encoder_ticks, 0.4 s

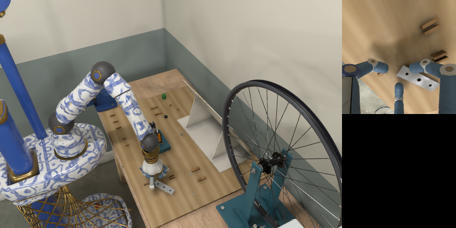R joints 18 39 -35 111 33 41 -14, 359 -313 29, -1 0 -100, 52 -86 0, 44, tips 0 -30 133, 26 15 133, -26 15 133. Torso joints 582. Base. Camera 127 -1099 1140, 29 69 -66, 90 -42 -4
2256,2489,1648,3310,2422,2512,1884,44,0,-30,133,26,15,133,-26,15,133,582,0,0,2048

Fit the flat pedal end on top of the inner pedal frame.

2264,2504,1660,3311,2434,2497,1875,44,0,-30,133,26,15,133,-26,15,133,582,0,0,2048
